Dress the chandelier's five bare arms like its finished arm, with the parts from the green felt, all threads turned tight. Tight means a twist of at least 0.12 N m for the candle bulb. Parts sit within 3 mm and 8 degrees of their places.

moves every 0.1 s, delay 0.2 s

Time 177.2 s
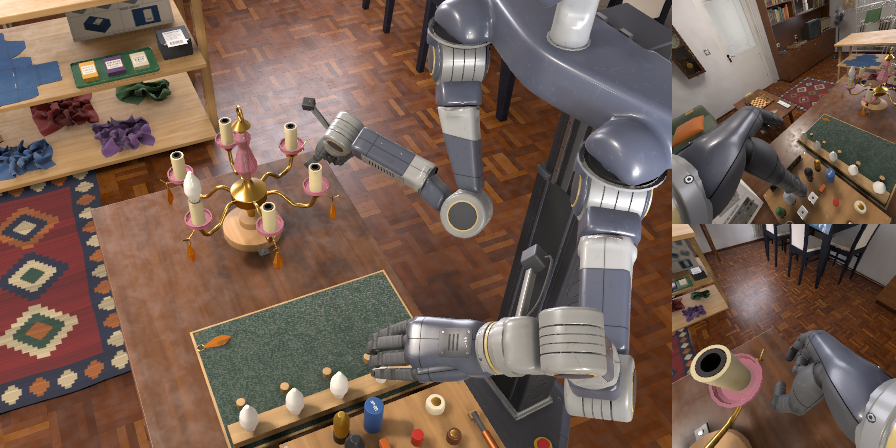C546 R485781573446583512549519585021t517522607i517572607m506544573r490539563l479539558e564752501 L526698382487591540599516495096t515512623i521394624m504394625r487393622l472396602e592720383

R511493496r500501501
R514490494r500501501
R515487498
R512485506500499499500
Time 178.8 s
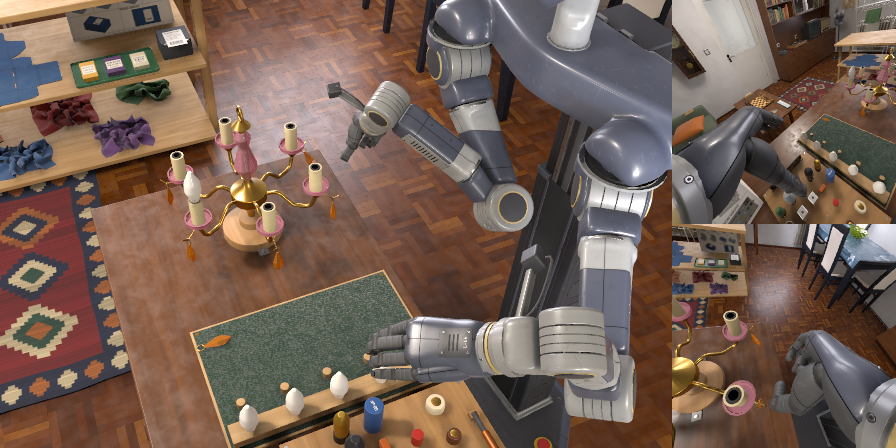C546 R503752546460592495518513598021t517522607i517572607m506544574r490540566l479539559e580744496 L526698382487591540599516495096t515512623i521394624m504394625r487393622l472396602e592720383

hold
hold
R500500497500499500500
R500499491500497499500
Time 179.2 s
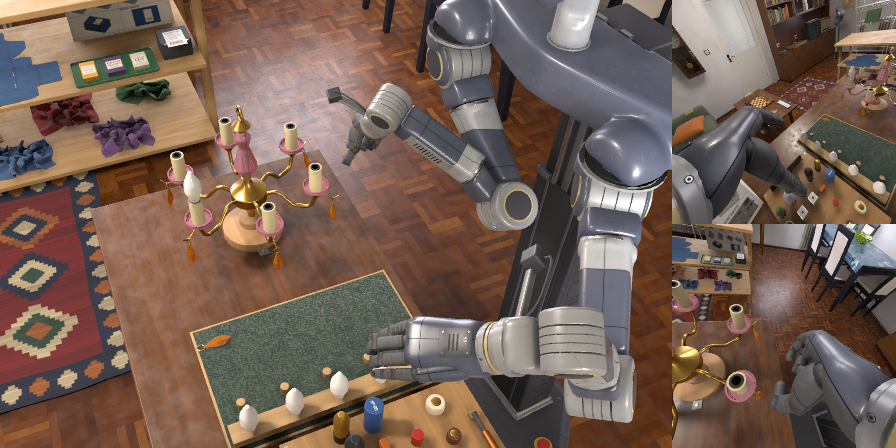C546 R503751543462592494514513598021t517522607i517572607m506544574r490540566l479539559e581743496 L526698382487591540599516495096t515512623i521394624m504394625r487393622l472396602e592720383

R500500481500494497500
R499502472500492496500
R497506466501490495500
R494511462502487494500
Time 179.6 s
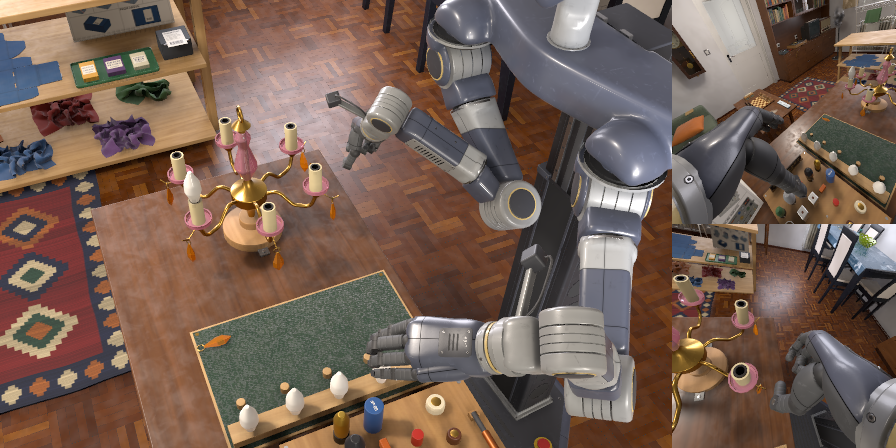C546 R503751538465593492510512599021t517522607i517572607m506544574r490540566l479539559e583742496 L526698382487591540599516495096t515512623i521394624m504394625r487393622l472396602e592720383

R492516462502487494500
R490520464502487494500
R488523466502487495500
R488524468502487495500
